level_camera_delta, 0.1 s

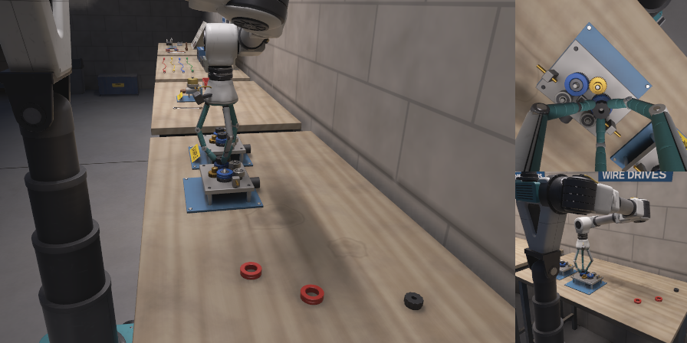R -86 372 993, 0 100 0, -43 0 90, 22, tips 0 -17 198, 15 8 199, -17 9 199. Base. Camera 1281, 1 38 92, 100 -2 0

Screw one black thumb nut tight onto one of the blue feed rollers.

R499496500500487500487t500501500i498499499m502498499 B500500500
